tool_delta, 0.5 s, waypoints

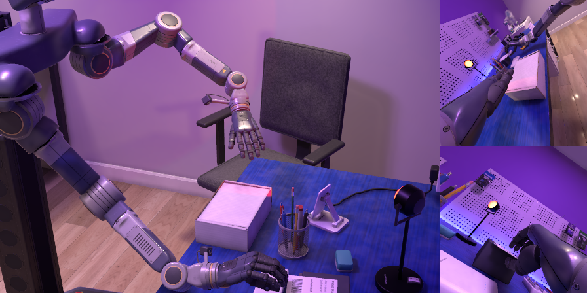R 115 890 1081, 87 46 -16, 46 -89 -9, 22, tips 15 28 124, 21 65 125, 4 66 125, -13 66 122, -28 68 109. L 47 846 1633, 4 97 -22, -16 23 96, 29, tips 55 -104 74, 27 -144 97, 4 -153 102, -18 -145 97, -39 -123 85. Base. Camera 1722, -1 45 90, 100 2 0

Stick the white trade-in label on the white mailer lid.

R500510527500500500501t500500499i500500500m500501500l500500500 L500500500500500500499t500500500i500500500m500501501r500500500l500500500 B500500500
